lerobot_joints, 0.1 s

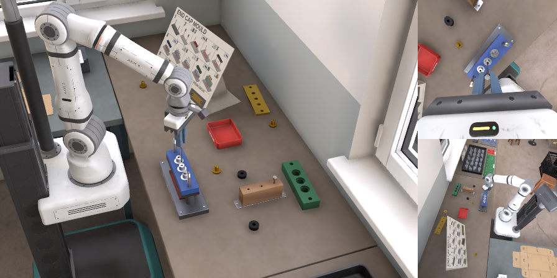R joints 29 -7 127 0 61 15, 345 -156 951, 0 1 -100, -70 -72 0, 12. Torso joints 353. Base. Camera 69 -1370 2015, 22 73 -65, 96 -29 0
{"j1.pos": 28.9, "j2.pos": -7.4, "j3.pos": 127.0, "j4.pos": 0.2, "j5.pos": 60.8, "j6.pos": 15.2, "grip.pos": 11, "t1.pos": 353.2, "forward.pos": 0.0, "left.pos": 0.0, "turn_left.pos": 0.0}

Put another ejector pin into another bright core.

{"j1.pos": 28.9, "j2.pos": -7.2, "j3.pos": 127.2, "j4.pos": 0.3, "j5.pos": 60.3, "j6.pos": 15.1, "grip.pos": 0, "t1.pos": 353.2, "forward.pos": 0.0, "left.pos": 0.0, "turn_left.pos": 0.0}
